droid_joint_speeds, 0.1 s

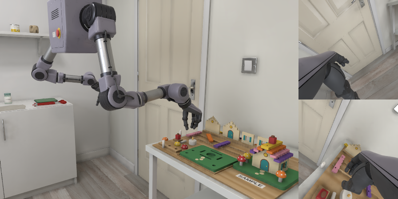R joints -6 18 103 15 -60 5, 454 -362 883, 0 0 -100, 100 -1 0, 24, tips 15 27 124, 22 66 125, 5 66 125, -11 40 67, -27 38 59. L joints -32 33 119 15 -48 21, 329 387 892, 0 1 -100, -100 0 0, 96, tips 15 12 123, 26 -105 124, 5 -106 125, -16 -106 122, -40 -102 103. Torso joints 575. Base. Camera -386 -1149 1237, 58 79 -18, 81 -59 1

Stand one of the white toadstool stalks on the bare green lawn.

[0.02, -0.08, 0.01, -0.07, -0.03, -0.02, 0.75, 0.000, 0.000, 0.000, 0.000, 0.000, 0.000, 0.000, 0.000, 0.000, 0.000, 0.000, 0.000, 0.000, 0.000, 0.000, 0.00, 0.01, 0.00, 0.00, 0.00, 0.01, 0.00, 0.000, 0.000, 0.000, 0.000, 0.000, 0.000, 0.000, 0.000, 0.000, 0.000, 0.000, 0.000, 0.000, 0.000, 0.000, 0.000, 0.000, 0.000, 0.00]
